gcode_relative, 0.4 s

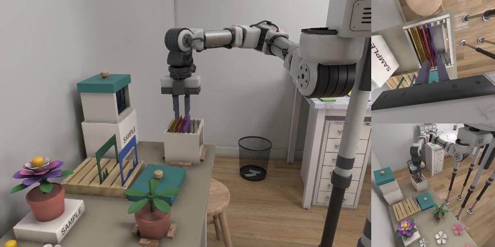R 616 -36 146, -1 1 -100, -99 -11 1, 20. Base. Camera 370 741 433, 27 -89 -36, -96 -28 -3

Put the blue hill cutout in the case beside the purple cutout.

G91 G1 X42.9 Y93.2 Z0.6
